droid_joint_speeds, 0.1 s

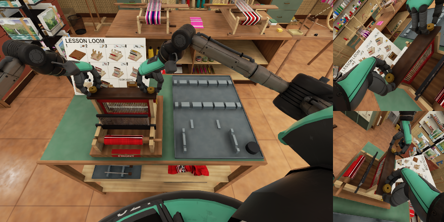R joints 50 47 -49 105 73 -69 -15, 479 -116 1044, 1 -2 -100, 51 86 -1, 29, tips 14 25 124, 24 69 125, 6 68 125, -10 40 60, -21 40 54. L joints 53 32 -47 91 57 -71 0, 555 89 1043, -1 1 -100, -76 65 1, 30, tips 16 -23 124, 24 -69 125, 6 -68 125, -9 -40 61, -21 -40 55. Torso joints 376. Base. Head -20 51. Camera 80 -26 1428, 58 -22 -79, -35 -94 1

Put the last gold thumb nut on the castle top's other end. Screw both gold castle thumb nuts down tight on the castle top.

[0.45, -0.58, -0.12, -1.13, 0.93, -1.09, -2.44, 0.70, 0.000, 0.000, 0.000, 0.000, 0.000, 0.000, 0.000, 0.009, 0.000, 0.000, 0.000, 0.000, 0.000, -0.005, 0.010, -0.02, -0.36, -0.17, 0.22, -1.51, -0.97, 2.42, 0.68, 0.000, 0.000, 0.000, 0.000, 0.000, 0.000, 0.000, 0.000, 0.000, -0.005, -0.005, 0.009, 0.000, 0.000, 0.000, 0.000, 0.000, 0.000, 0.00, 0.00, 0.00]
